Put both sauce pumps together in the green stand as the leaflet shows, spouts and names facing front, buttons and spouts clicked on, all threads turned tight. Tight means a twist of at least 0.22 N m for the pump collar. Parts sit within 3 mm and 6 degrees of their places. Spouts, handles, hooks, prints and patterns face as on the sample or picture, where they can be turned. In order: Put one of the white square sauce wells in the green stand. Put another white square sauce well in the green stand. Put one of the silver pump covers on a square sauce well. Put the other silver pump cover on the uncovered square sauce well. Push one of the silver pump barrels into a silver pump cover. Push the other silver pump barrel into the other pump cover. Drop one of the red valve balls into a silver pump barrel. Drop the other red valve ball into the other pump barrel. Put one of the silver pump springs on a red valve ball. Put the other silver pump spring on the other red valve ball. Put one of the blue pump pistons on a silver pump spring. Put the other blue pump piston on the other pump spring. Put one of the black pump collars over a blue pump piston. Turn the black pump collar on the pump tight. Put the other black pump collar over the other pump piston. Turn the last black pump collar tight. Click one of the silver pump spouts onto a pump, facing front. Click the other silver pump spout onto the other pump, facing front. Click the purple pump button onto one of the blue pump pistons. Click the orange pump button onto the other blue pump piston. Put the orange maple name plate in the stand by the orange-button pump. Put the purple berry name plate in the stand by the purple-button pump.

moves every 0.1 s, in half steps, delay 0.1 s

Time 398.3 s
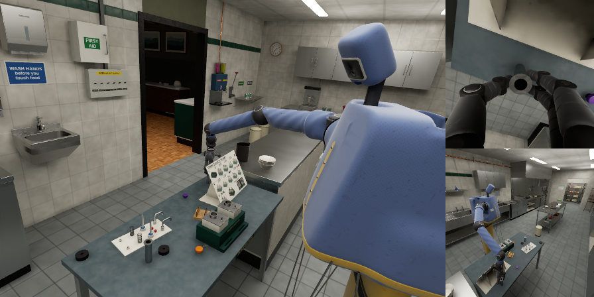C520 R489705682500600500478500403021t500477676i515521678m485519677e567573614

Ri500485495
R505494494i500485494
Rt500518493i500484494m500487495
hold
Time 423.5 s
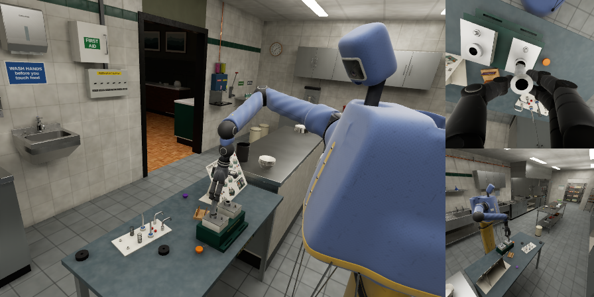C520 R507667527482598504471498404020t500479676i515521678m485521677e566545614

R522506488507500522500
hold
R504500496
R507500495
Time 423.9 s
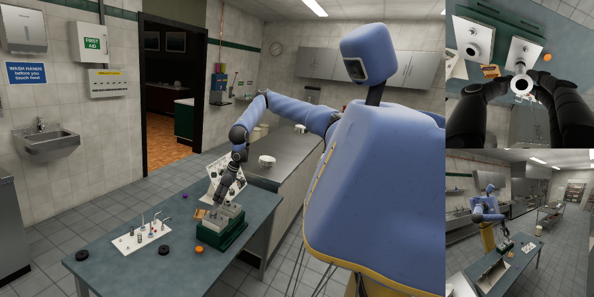C520 R509668526472596507471498404020t500479676i515521678m485521677e566548614

R510500495e516502509
R510498495e515500508
R508498494e510502507
R504500496e509504505
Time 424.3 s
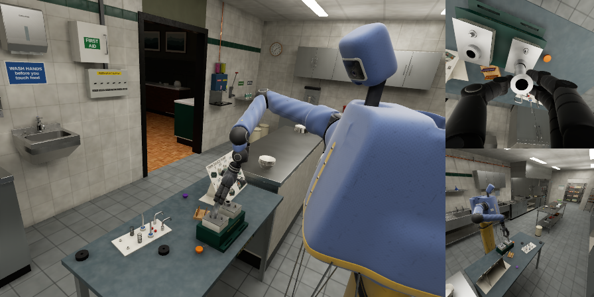C520 R510669525472596506471498404020t500479676i515521678m485521677e566548615

R494498497498500493500
R487500502495500485500
R478494504493500481500
R476498505493500478500
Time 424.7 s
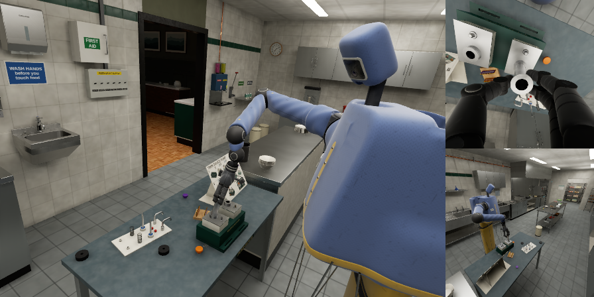C520 R509669526479598504471498404020t500479676i515521678m485521677e566547614

R473498506493500475500
R475498504493500478500
R483498501496500486500
hold
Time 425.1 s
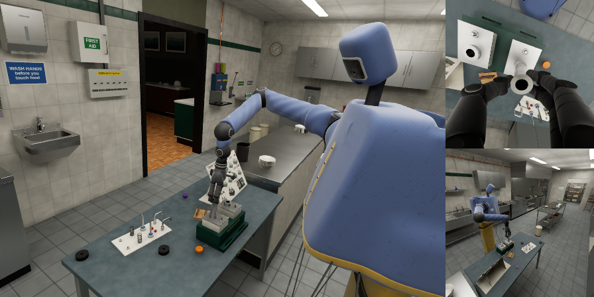C520 R504670527495600499470498405020t500479676i515521678m485521677e563546612

R503496497500500500500
R503494497
R503498497
R500510497e501506501
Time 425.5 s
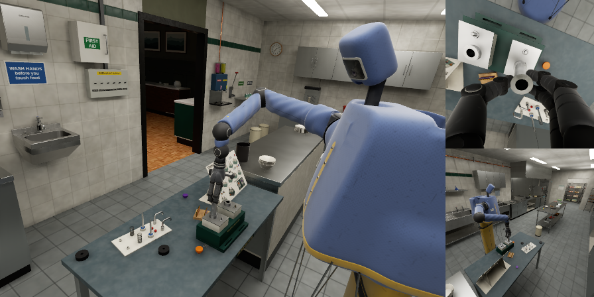C520 R504669527496600499470498405020t500479676i515521678m485521677e562546612

R500526497e500514503
R500542497e496530499
R500554497e496534502
R503556497
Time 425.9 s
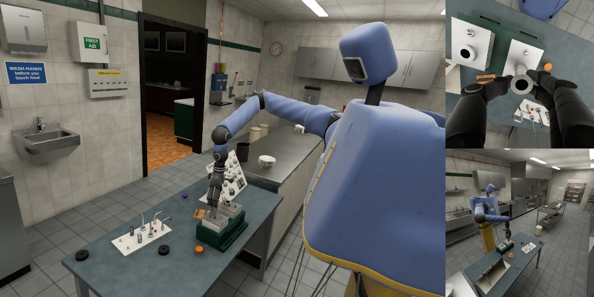C520 R503677527496600499470498405020t500479676i515521678m485521677e560549611

R503548497
R503542497i500482493
R501524496
R503510497
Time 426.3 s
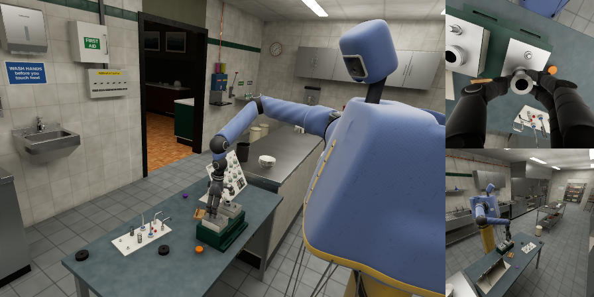C520 R503687527496600499470498405020t500479676i515521678m485521677e558556611

hold
hold
R501498499t500514495i500487496m500489496
R500500497t500505499i500496499m500496499
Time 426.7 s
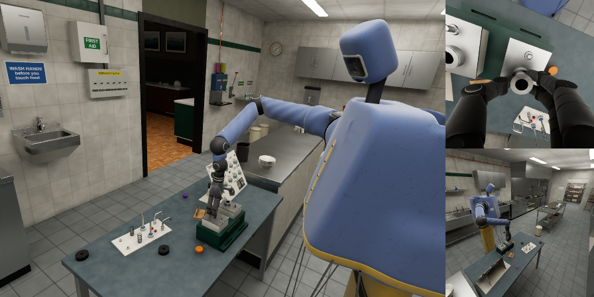C520 R503688527496600499470498405020t500479676i515521678m485521677e559557611

R500502497t500499500i500501500m500501500
R500506497t500498499i500502500m500502500
R503508497t500498499i500504500m500504500
R503508497t500498499i500506501m500504500
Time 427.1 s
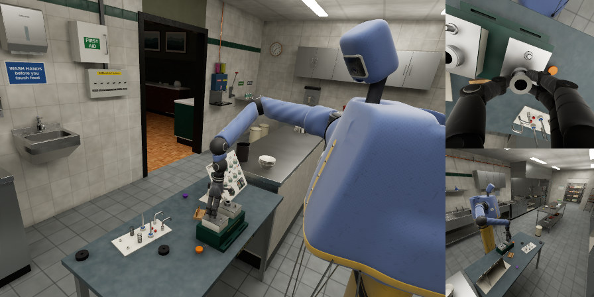C520 R503689527496600498470497405024t500475676i515520677m485523677e559557611

Rt500488500i500517502m500514501
Rt500485500i500521502m500519501
Ri500523502m500520501
Rt500497500i500508500m500508500
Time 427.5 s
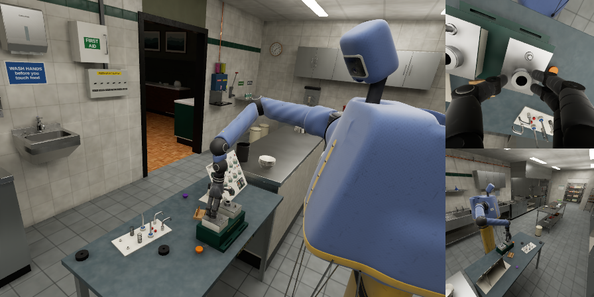C520 R503690527496600498470497405052t500462676i515536678m485537678e559558611

Ri500499500m500498500
Ri500495500
Rm500496500
hold
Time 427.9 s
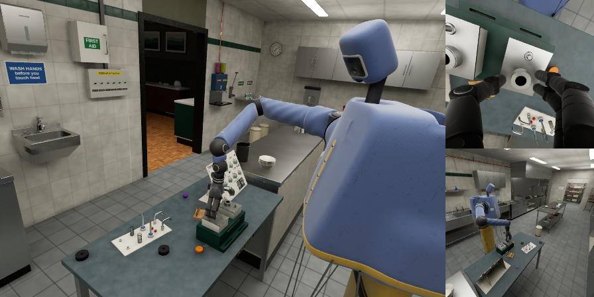C520 R503690527496600499470498405055t500461676i515538678m485538678e558558611

hold
hold
R500476497500500497500t500505500i500496500m500496500
R496456499498496496500t500511500i500489500m500489500
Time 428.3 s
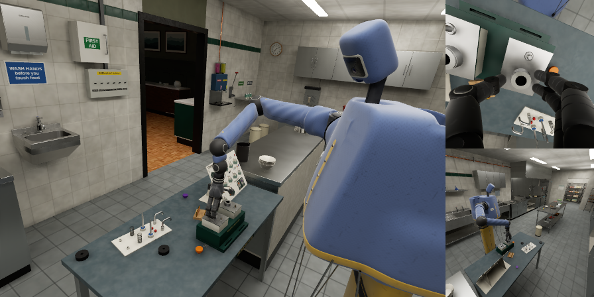C520 R503690527496600499470498405053t500462676i515537678m485537678e558558611

R476454508498476496500t500511500i500489500m500489500
R454466518500454497500t500512500i500489500m500489500e491470495
R435486527501436499500t500504499i500497499m500498499e478474486
R427502531503428500500t500517494i500487496m500487496e474482484
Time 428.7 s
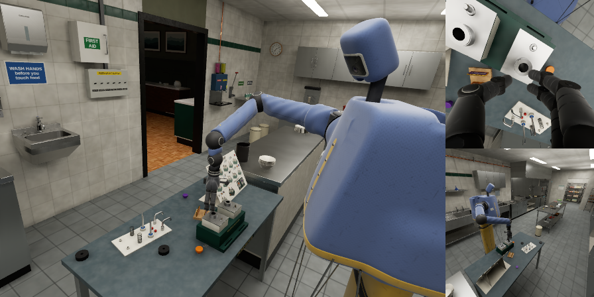C520 R497681530499600497493497400027t500475676i515525678m485525678e558553610

R425514532501424501500t500503500i500496500m500496500e472498480
R422508532501424501500m500499502e471492482
R426514528501424501500t500499501i500500501m500500501e466494478
R423508522502424504500t500517493i500487495m500487495e460488470
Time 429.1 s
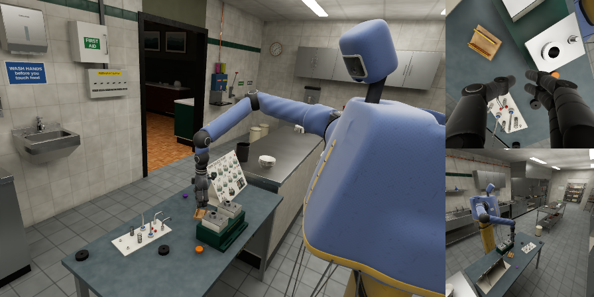C520 R480685537501600498546498411018t500480676i515520677m485521678e551550606

R427514515503424503500t500503499i500498499m500497499e454496467
R423508511502424504500t500493503i500504502m500503502e453492463
R422510503500424503500
R426516498501424501500
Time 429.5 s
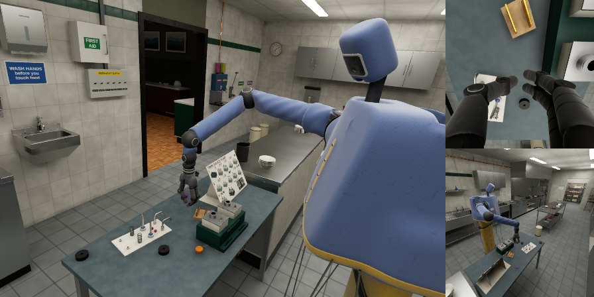C520 R464688541500600498586499449013t500483675i515518677m485518677e542547599

R424510491503424503500
R424512486503424503500e437496438
R424512477500424503500e434494430
R423510471500424503500e443512438
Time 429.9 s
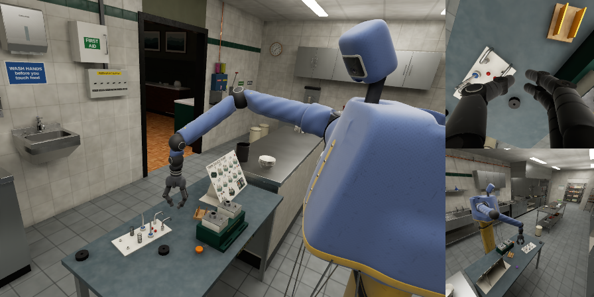C520 R447691540501600499600499502018t500479676i515520678m485519678e529546587

R423510469501424501500e444528436
R423512469501424501500e449538440
R426512468500426503500e451536437
R433512469500432503500e457538443
